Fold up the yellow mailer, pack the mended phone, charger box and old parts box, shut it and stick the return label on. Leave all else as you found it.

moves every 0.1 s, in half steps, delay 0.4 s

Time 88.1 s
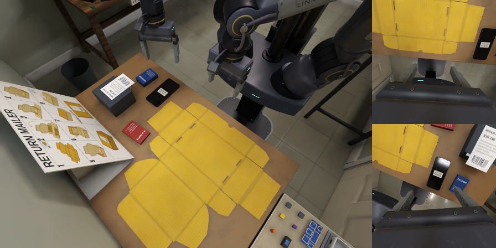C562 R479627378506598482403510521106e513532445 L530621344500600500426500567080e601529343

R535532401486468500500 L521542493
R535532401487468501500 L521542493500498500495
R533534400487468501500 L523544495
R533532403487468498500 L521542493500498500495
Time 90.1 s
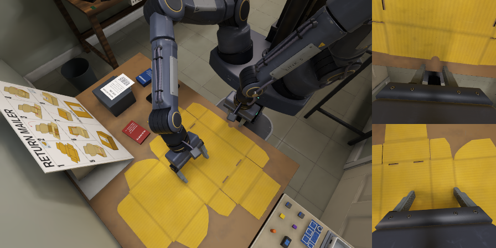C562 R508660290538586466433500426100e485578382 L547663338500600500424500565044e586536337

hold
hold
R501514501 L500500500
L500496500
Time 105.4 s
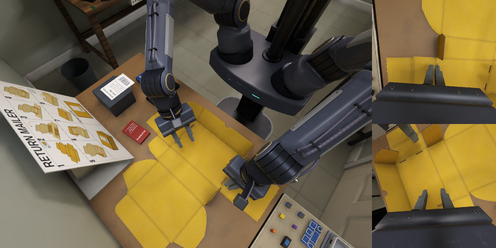C562 R499645312529590467410514459026e487556403 L531652277474596490429488569004e594544318

R511486568516536493500 L474532525
R512488567516536493495 L491526511
R518492567514534494500 L501518501
R526496567514534494500 L503512500
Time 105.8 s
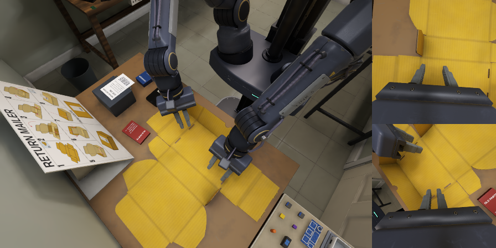C562 R499641326525592469403520484007e492546413 L521656287472591470427500568059e578542334

R536500565514534494500 L503510500
R543506564514536494500 L503510500
R543510561514534494500 L501512501
R541516558516536493500 L501514501
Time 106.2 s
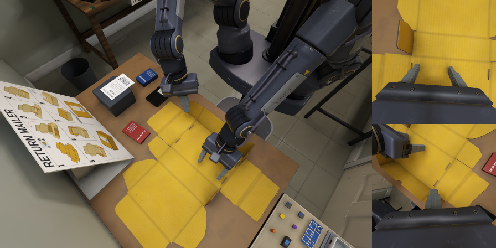C562 R503639341521594473404526514000e499539421 L519661289471591469427500568074e574545334

R529534541516536493500
R517554523514534494500
R504572507514534494500
R499580499514534494500
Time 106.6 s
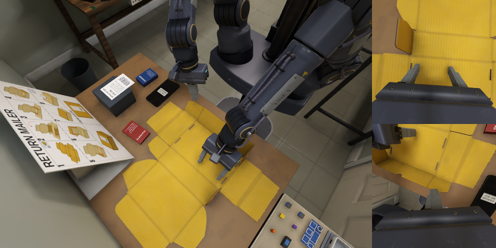C562 R510641353519595477411527537000e506534427 L519661289471590469427500568074e573545334

R496554496509522497500
R499520499
R500500500500500500500
L501514501
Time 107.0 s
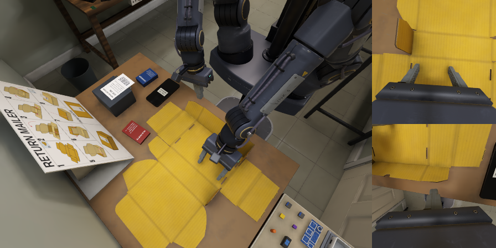C562 R513653357518597482425525561000e504537416 L519662289471590469427500568074e573545334

hold
hold
hold
R501498501
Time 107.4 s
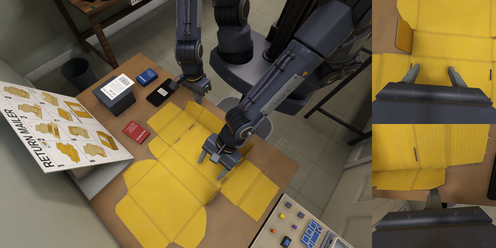C562 R513658356518597484429524566000e503538413 L519662289471590469427500568074e573545334

R503498500
R503498500
hold
R501498501
hold
R492500494
R473504484
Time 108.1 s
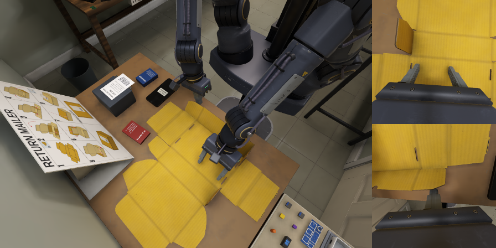C562 R513657357518597484429524566000e503538413 L519662289471590469427500568074e573545334

R458506474
R452504468
R456492461
R466478457499502501500
R483468449
R502466439
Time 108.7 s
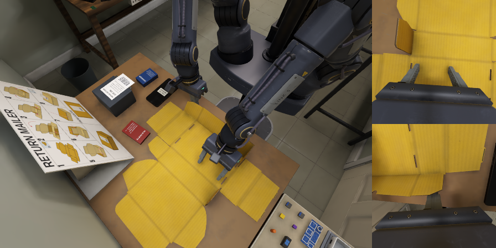C562 R507658353518597484429524566000e500541411 L519662289471590469427500568074e573545334

R519474437
R534484441
R543496455
R548504466
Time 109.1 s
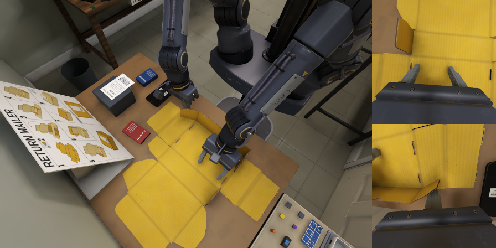C562 R501654343518597483429524567000e500543408 L519662289471590469427500568074e573545334

R550510479
R547516490
R540518500
R530516504
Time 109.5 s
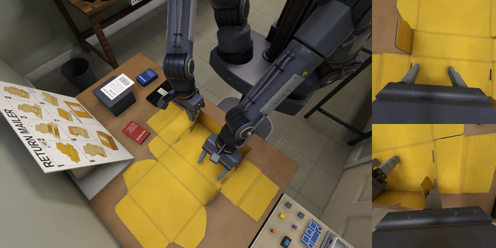C562 R507652332517597483429524567000e503543400 L519662289471590469427500568074e573545334

R520510506
R513506504
R506504503
hold
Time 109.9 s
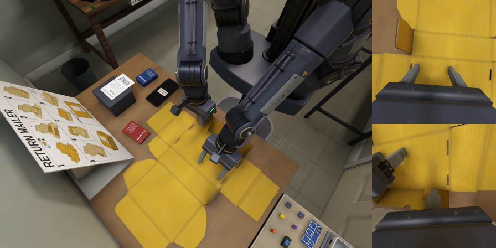C562 R516655331517597483429524567000e506544397 L519662289471590469427500568074e573545334

hold
hold
hold
R482488498
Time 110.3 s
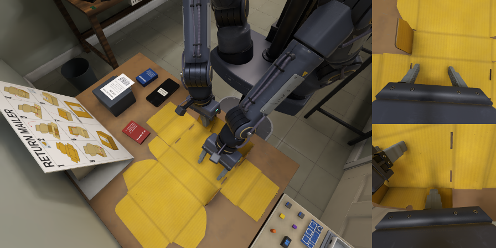C562 R518656331517597483429524567000e507544396 L519662289471590469427500568074e573545334

R462476495
R448474501
R446480514
R449488525
R455496528
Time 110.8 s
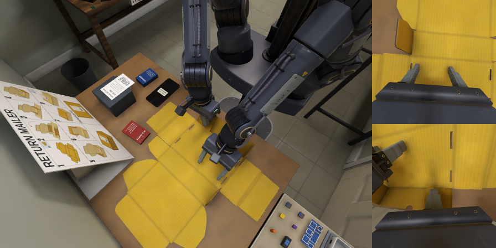C562 R514654331517597483429524567000e505544398 L519662289471590469427500568074e573545334

R441504508506498506500
R420512484510496510500
R410516468513496513500
R410516468511496514500
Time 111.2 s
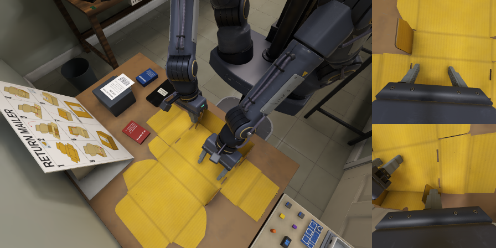C562 R505651334518597483429524566000e501543403 L519662289471590469427500568074e573545334

R410514468511496514500
R410514468511496514500
R408514467510496513500
R414516467510496513500
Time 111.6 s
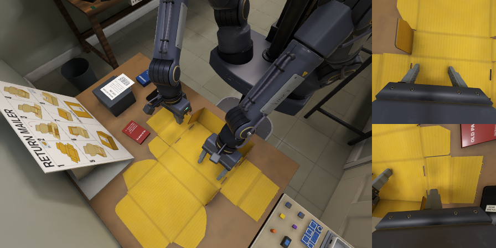C562 R489654331512599490427515566000e498550396 L519662289471590469427500568074e573545334

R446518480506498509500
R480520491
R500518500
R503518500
